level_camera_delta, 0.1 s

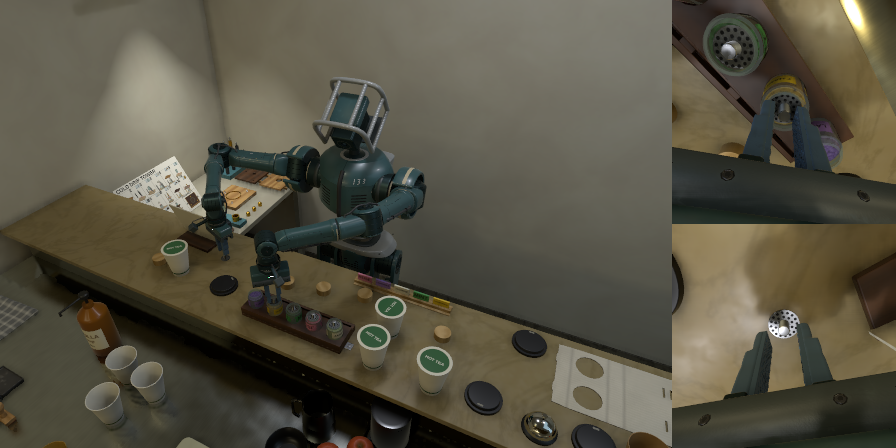R -433 1020 1282, 0 100 1, -67 0 74, 26. L -210 973 985, 0 100 1, -97 1 -22, 19. Base. Camera 1063, -1 58 81, 100 2 0

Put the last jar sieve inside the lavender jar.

R500517500500500501500 L500486500500500500507 B500500500
